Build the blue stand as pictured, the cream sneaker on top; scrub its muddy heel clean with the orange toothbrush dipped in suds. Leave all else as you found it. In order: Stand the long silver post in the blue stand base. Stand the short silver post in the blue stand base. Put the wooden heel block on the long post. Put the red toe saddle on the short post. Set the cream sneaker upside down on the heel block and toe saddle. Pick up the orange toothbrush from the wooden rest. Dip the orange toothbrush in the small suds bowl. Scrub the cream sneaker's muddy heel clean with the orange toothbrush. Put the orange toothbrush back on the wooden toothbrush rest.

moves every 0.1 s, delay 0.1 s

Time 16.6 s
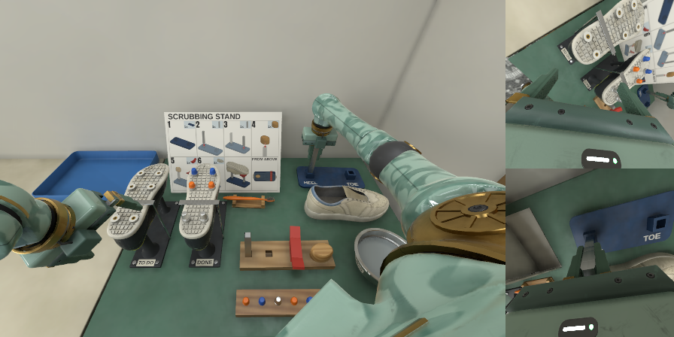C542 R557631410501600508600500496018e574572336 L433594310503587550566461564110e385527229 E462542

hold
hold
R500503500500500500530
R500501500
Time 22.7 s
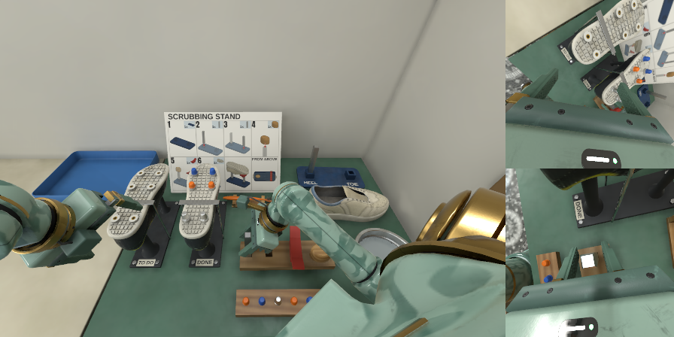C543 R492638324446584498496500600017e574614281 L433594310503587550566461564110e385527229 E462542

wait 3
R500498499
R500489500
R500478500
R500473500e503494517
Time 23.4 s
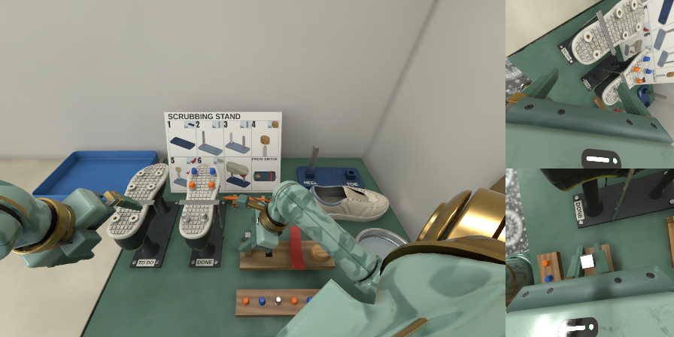C543 R492635324446584498496500600017e575613284 L433594310503587549566461564110e385527229 E462542

R500474500e502494517
R500484500
R500494500
hold
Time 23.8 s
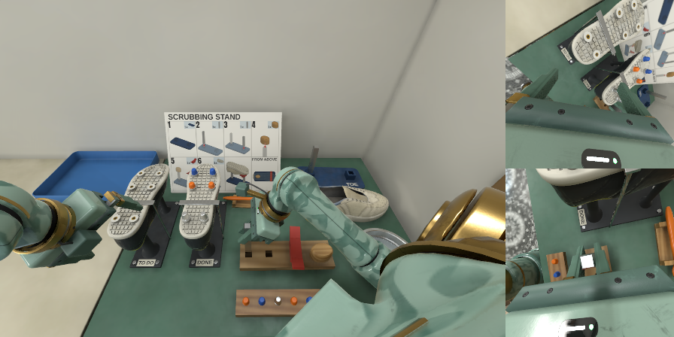C543 R492627324446584498496500600017e576612289 L433594310503587549566461564110e385527229 E462542

hold
R505482507499508499500
R512465516499516497500
R521462526499518496500e514480536
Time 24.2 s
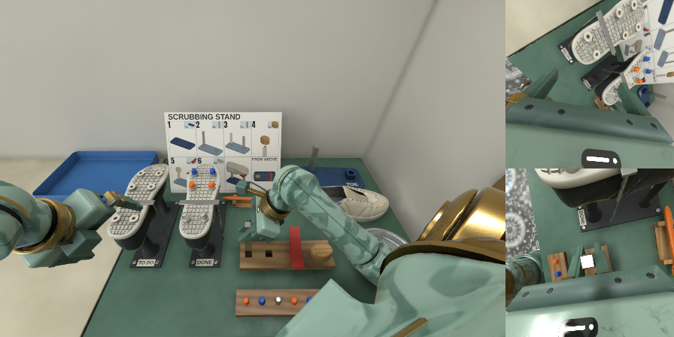C543 R494622326447585501504501600017e578608295 L433594310503587550566461564110e385527229 E462542

R527469534499517497500e517478529
R532476538499516498500e521478521
R536481539500515498500e521479514
R538485539500515498500e519483508
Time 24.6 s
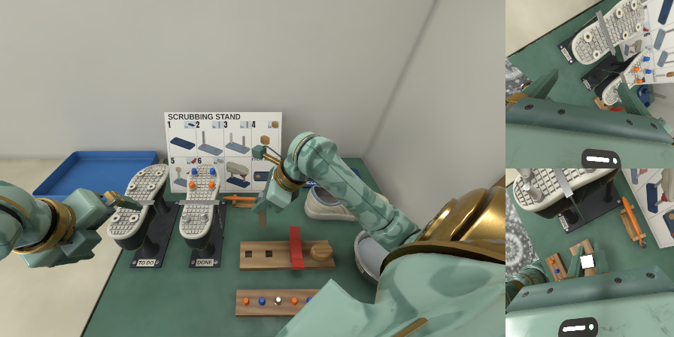C543 R505610340452587512528502596017e587599304 L433594310503587550566461564110e385527229 E462542

R539488540500514498500e516486504
R539491539501513498500e513489502
R540493538501513498500e510491500
R541495538501513498500e508494500
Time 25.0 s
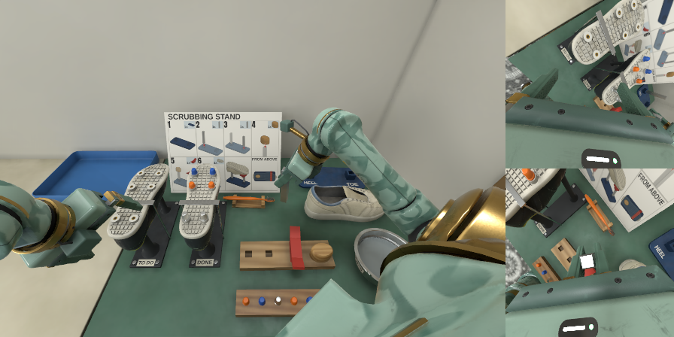C543 R522605357458588521547501588017e592594306 L433594310503587550566461564110e385527229 E462542

R543496537501513499500e506495500
R543498536501513499500e504497500
R543499536502513499500e501498502
R544500536502513499500e499499503
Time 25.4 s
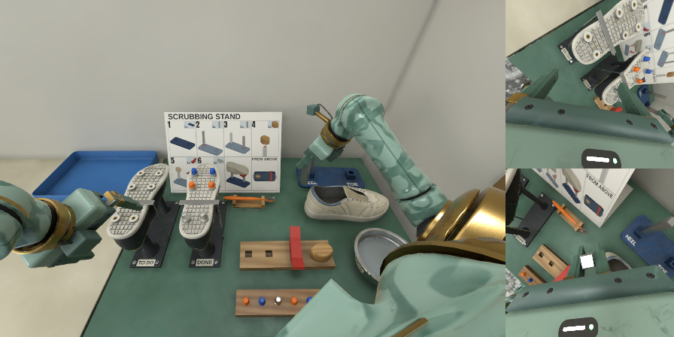C543 R539604374464588530563500578017e594592306 L433594310503587550566461564110e385527229 E462542

R544501534501513499500e497499504
R545503533501514499500e496499505
R546505533502515499500e495499506
R546507532502515499500e495499507
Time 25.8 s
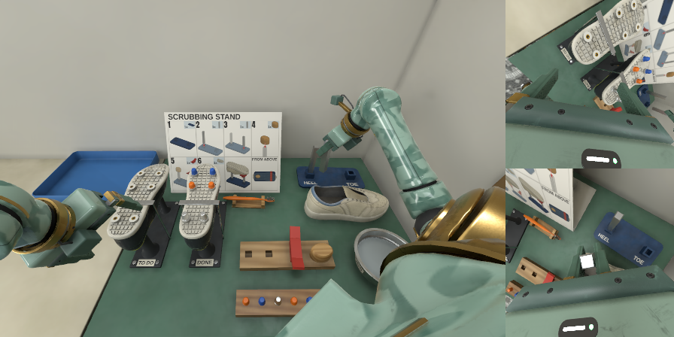C543 R558604389471588537577498564017e593592309 L433594310503587550566461564110e385527229 E462542

R546509531502516499500e495499508
R546511529502517500500e494499508
R545514527502518500500
R543517524502518500500
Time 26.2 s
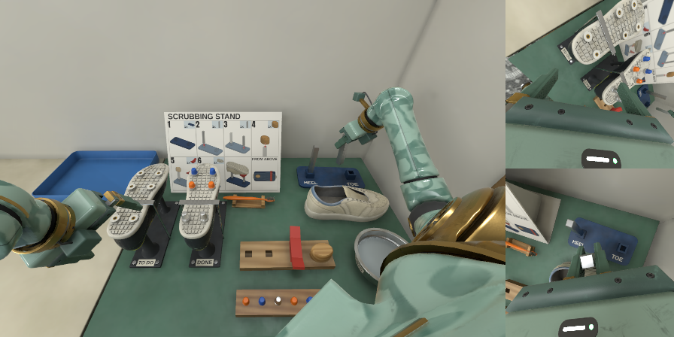C543 R578608402480587545590498544017e591590312 L433594310503587550566461564110e385527229 E462542

R539520521502519500500
R532522517503519500500
R526525513503519501500
R519529508502519501500
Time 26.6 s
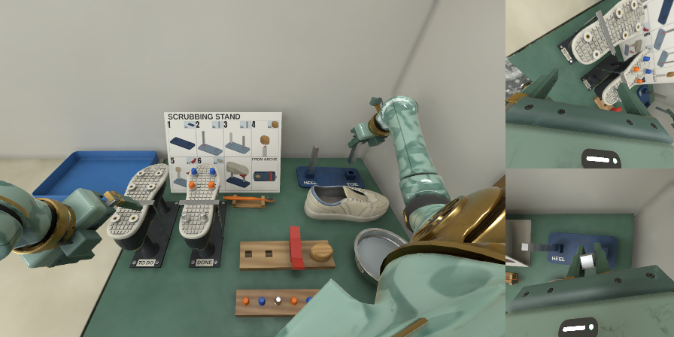C543 R593616411492585552598498518017e589590314 L433594310503587549566461564110e385527229 E462542

R512529504502518501500
R505519501501511501500
R501508500500504500500
hold
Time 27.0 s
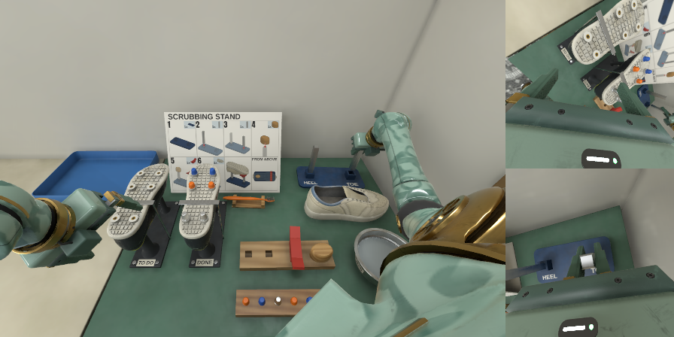C543 R598625413500584554600500499017e587593313 L433594310503587549566461564110e385527229 E462542

hold
hold
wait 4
R499499499
hold
